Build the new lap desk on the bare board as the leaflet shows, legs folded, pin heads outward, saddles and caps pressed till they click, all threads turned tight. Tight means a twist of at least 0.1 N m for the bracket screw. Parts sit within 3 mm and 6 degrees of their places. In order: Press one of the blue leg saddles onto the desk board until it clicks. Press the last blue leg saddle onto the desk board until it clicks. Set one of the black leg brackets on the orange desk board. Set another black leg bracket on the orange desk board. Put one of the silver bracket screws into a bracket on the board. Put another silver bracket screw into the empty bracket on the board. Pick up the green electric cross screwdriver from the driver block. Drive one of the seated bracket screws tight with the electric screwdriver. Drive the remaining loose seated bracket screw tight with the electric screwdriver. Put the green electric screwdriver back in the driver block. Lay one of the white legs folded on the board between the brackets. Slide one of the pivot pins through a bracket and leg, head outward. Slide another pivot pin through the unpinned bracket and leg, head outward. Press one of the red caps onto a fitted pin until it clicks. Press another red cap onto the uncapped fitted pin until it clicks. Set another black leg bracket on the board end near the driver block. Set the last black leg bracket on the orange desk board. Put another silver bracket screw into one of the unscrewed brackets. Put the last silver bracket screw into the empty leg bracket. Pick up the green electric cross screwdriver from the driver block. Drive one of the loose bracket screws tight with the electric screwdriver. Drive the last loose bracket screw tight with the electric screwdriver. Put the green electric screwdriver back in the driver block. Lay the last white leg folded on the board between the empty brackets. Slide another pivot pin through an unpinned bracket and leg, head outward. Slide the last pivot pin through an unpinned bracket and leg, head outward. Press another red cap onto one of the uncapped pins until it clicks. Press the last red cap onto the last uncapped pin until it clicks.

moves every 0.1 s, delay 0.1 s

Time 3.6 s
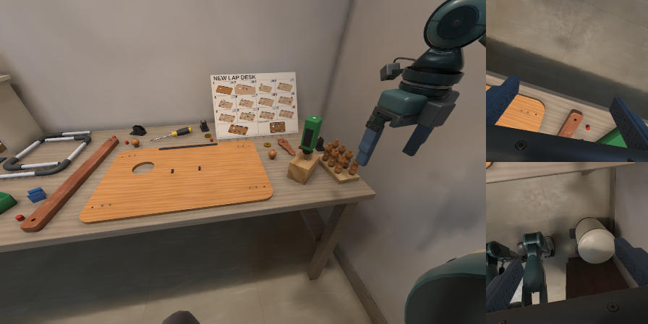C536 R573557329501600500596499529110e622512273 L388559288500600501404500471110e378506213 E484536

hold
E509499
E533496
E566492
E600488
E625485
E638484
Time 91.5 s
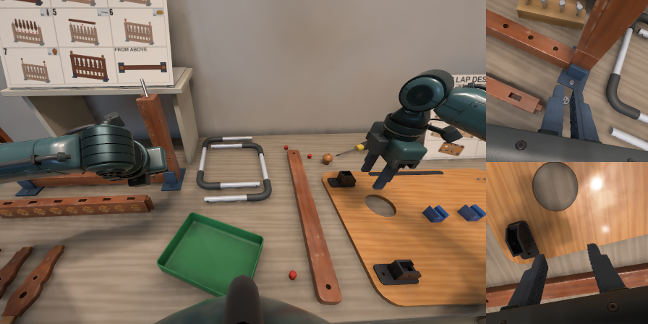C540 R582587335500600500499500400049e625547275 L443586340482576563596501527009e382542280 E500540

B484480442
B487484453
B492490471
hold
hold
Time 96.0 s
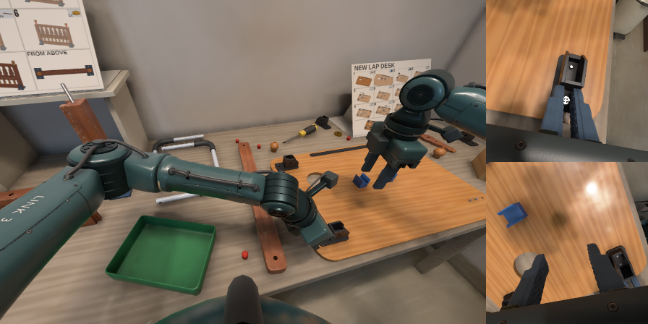C540 R582586335500600501499501400049e625547275 L551608310562577513523498403009e442557310 E500540

hold
L500501500
hold
L500504500
L500505500
L500507500
L500506501
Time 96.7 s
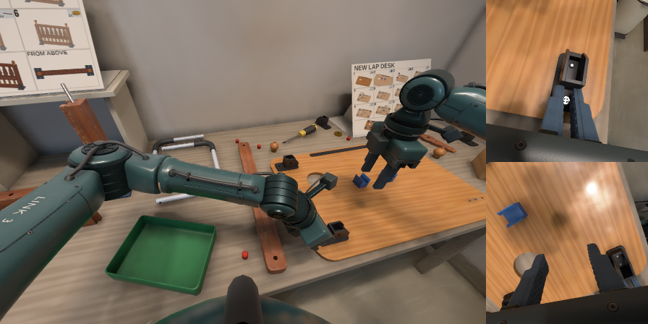C540 R582586335500600501499501400049e625547275 L551609310562577513523498403009e442558310 E500540

hold
hold
hold
hold
L500501500500500500514
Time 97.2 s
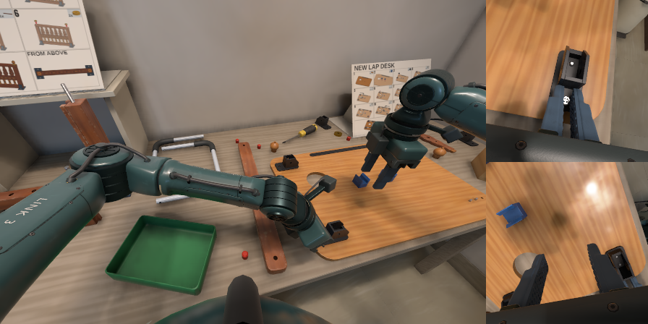C540 R582586335500600501499501400049e625547275 L551611310562578513523498403009e442558310 E500540

hold
hold
hold
hold
hold
L497490499
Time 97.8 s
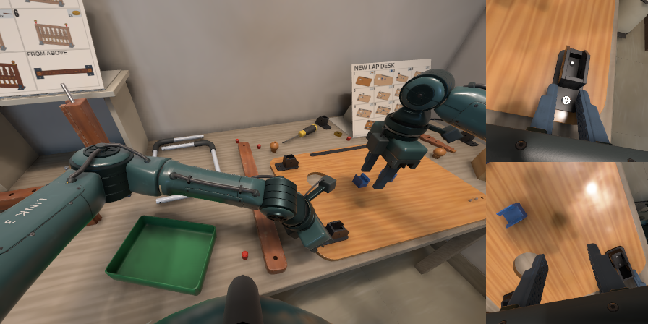C540 R582586335500600501499501400049e625547275 L551611310562578513523498403023e442559310 E500540

L492480499
L484468501499497501500
L476462501497493503500
L464464503496489505500
L453472504495485507500
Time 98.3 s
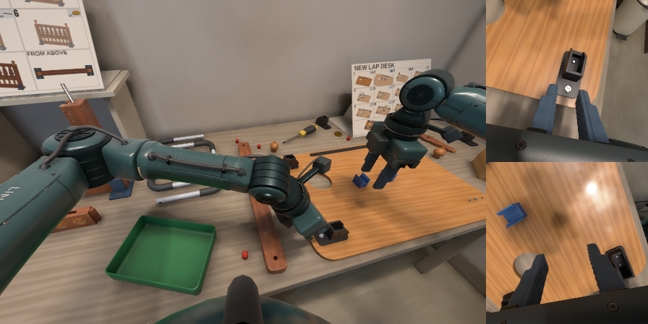C540 R582586335500600501499501400049e625547275 L543597311559579515530497405023e437551311 E500540

L446478506495483507500
L444481507495483507500
L443484508495483507500
L443486508495482507500
L442487509496482507500
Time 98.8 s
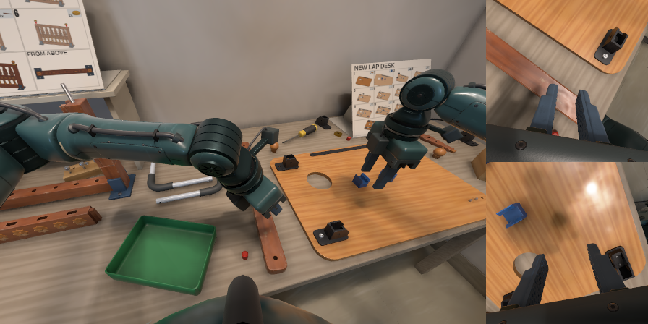C540 R582586335500600501499501400049e625547275 L515586314543587524557494418023e418540307 E500540

L442489509497481507503
L442491509498481507500
L441491510498481507500e465488475
L440491511498481506500e466489472
L440492510499481506500
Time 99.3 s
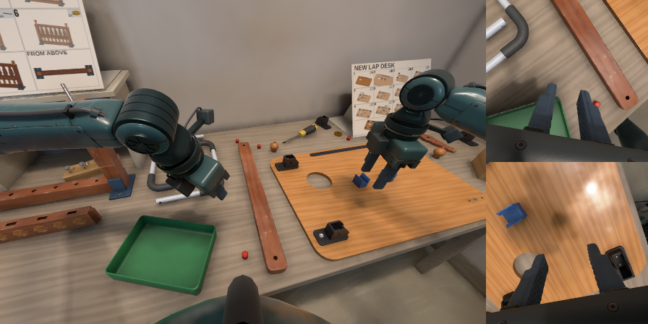C540 R582586335500600501499501400049e625547275 L484580319524592531582499442026e398534296 E500540

L441493510500481506500
L442492510500482506500
L442492510501482506500
L441492511502481506500
L441492511503481506500
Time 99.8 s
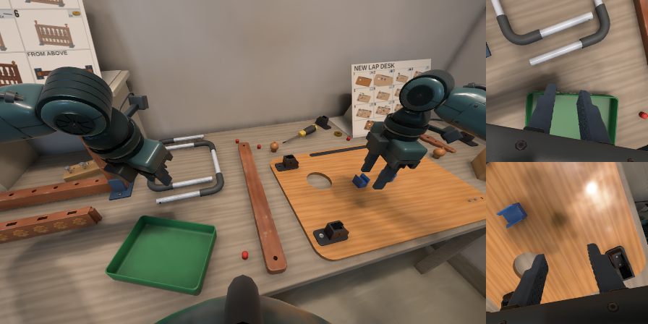C540 R582587335500600501499501400049e625547275 L454576324503593536596507472026e382533280 E500540

L441492511503481505500
L441492511503481505500e485501472
L441492511504481506500
L442492511505482506500
L442493512506482505500
